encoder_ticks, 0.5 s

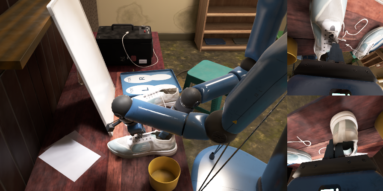R joints -44 -7 97 -15 -70 40, 394 15 57, 42 6 -91, -12 99 1, 8. L joints -8 14 79 28 -99 -148, 477 57 97, -18 -44 -88, 39 -85 35, 0. Torso joints 497. Base. Camera 293 772 825, 19 -78 -60, -97 -25 1
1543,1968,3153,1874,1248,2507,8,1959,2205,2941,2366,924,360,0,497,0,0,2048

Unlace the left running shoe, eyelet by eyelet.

1546,1968,3147,1876,1255,2504,0,1960,2205,2941,2367,924,359,15,496,0,0,2048
